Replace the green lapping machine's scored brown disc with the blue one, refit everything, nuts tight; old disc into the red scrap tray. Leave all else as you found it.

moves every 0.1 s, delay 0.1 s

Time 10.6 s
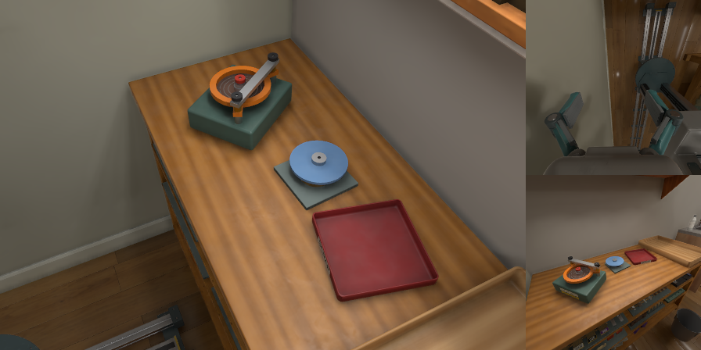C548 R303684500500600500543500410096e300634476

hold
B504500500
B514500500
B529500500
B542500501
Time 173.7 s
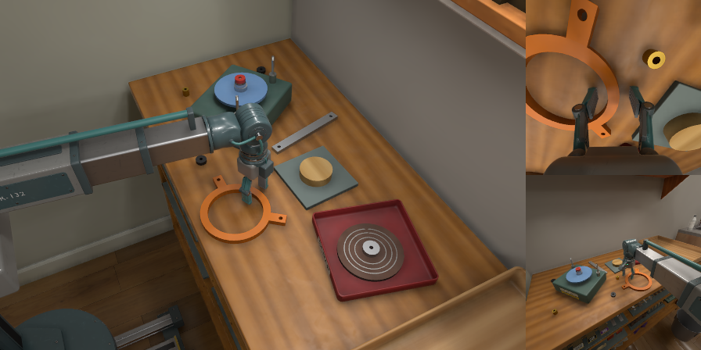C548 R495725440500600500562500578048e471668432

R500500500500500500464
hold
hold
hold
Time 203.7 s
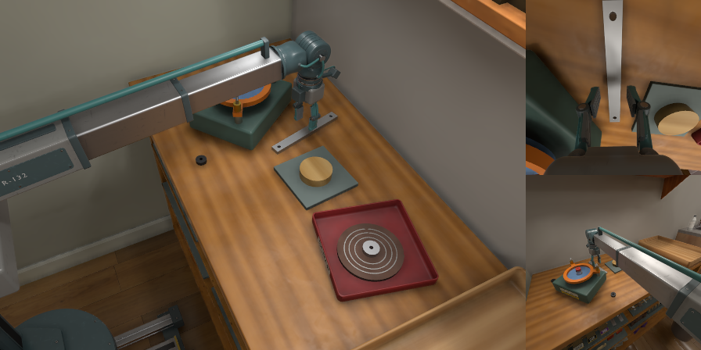C548 R530717497499600500564500423044e509660485

R500506500
hold
hold
hold
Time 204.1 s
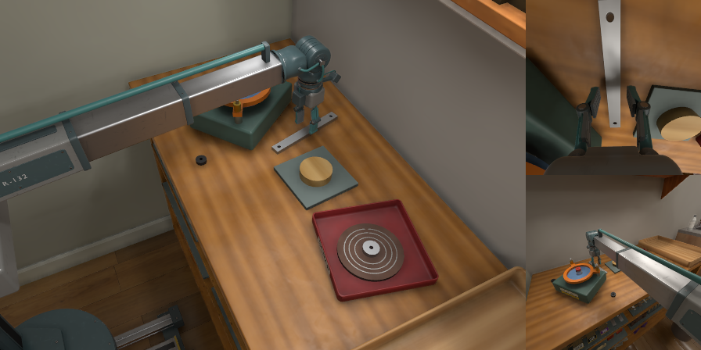C548 R531719497500600500563500422044e509663485

hold
R500510500
R500518500
R500519500
R500511500500500500460
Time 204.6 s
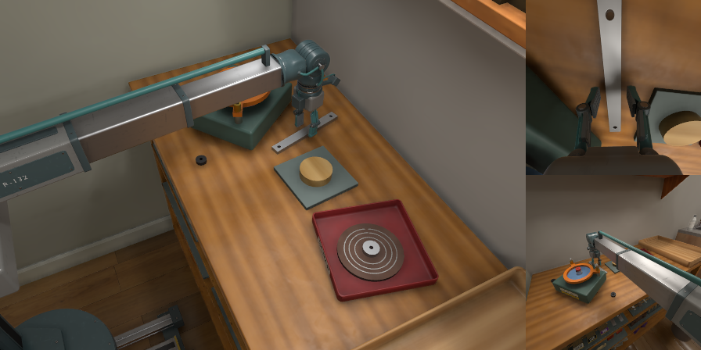C548 R531723497500600500563500422044e509665485

R500504500501500500460
R500502500501500500460
R500501500500500500464
hold
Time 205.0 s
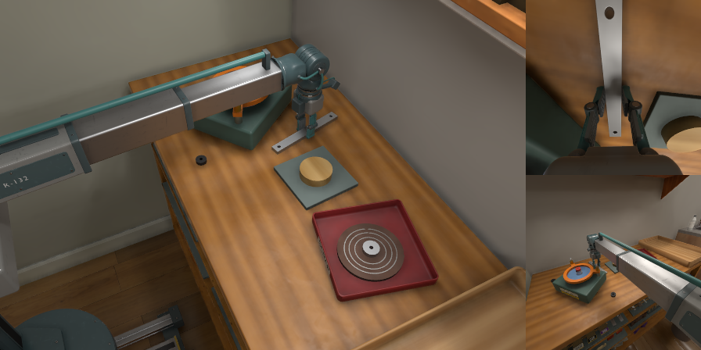C548 R531725497500600500563500422026e509668485

hold
hold
hold
R500495500
R499487500
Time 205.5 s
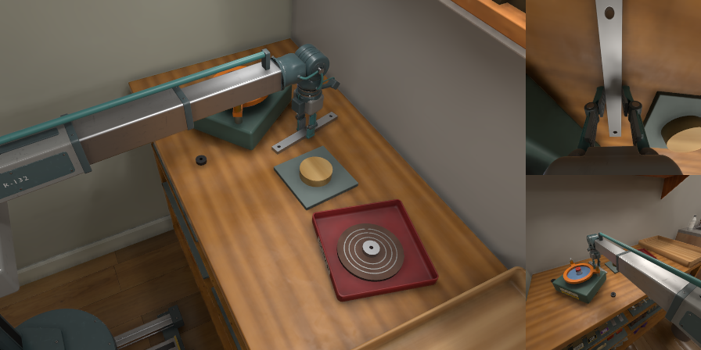C548 R531725497500600500563500422026e509668485

R495469502500498500500
R488452505500496500500
R478439509500492500500
R469436512500489500500
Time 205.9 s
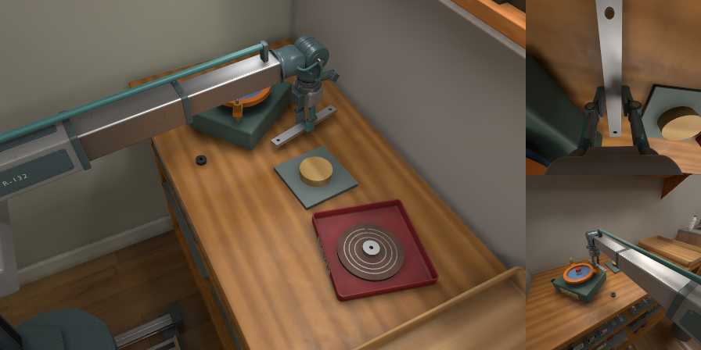C548 R529716498500600500565500424025e507660486

R462437515500487500500
R457440517500486500500
R453444520500486500500
R451449520500486500500
